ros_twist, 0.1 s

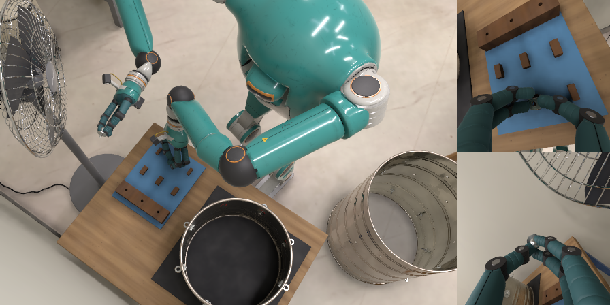R 535 -184 201, 91 41 6, 29 -54 -79, 0, tips 0 -4 145, 12 8 148, -12 3 145. L 436 -61 16, 42 23 -88, -10 -95 -29, 6, tips 0 14 129, 12 -7 130, -12 -13 131. Base. Camera 644 344 1253, -27 -24 -93, -74 68 4

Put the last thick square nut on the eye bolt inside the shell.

right_twist: {linear: {x: 0.000, y: 0.000, z: 0.000}, angular: {x: 0.00, y: 0.00, z: 0.00}}
right_gripper: {position: 0.000}
right_thumb: {thumb_x: 0.000, thumb_y: 0.000, thumb_z: 0.000}
right_index: {index_x: 0.000, index_y: 0.000, index_z: 0.000}
right_middle: {middle_x: 0.000, middle_y: 0.000, middle_z: 0.000}
left_twist: {linear: {x: -0.003, y: 0.001, z: -0.027}, angular: {x: 0.11, y: 0.29, z: 0.14}}
left_gripper: {position: 0.003}
left_thumb: {thumb_x: 0.000, thumb_y: 0.000, thumb_z: 0.000}
left_index: {index_x: 0.000, index_y: 0.000, index_z: 0.000}
left_middle: {middle_x: 0.000, middle_y: 0.000, middle_z: 0.000}
cmd_vel: {linear: {x: 0.000, y: 0.000}, angular: {z: 0.00}}
